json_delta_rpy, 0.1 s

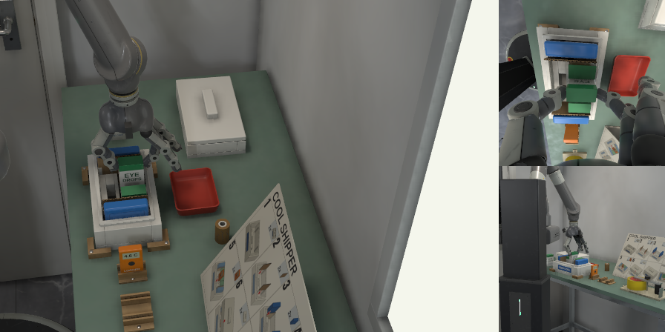R 415 -107 135, 1 -1 -100, 86 -51 2, 48, tips 0 -38 176, 30 105 172, 0 34 178, -30 96 176. Base. Camera -331 -1225 1394, 51 51 -69, 74 -67 4

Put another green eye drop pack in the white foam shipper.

{"arm": {"position": {"x": -0.2, "y": 0.8, "z": -10.0}, "grip": 0.22}}
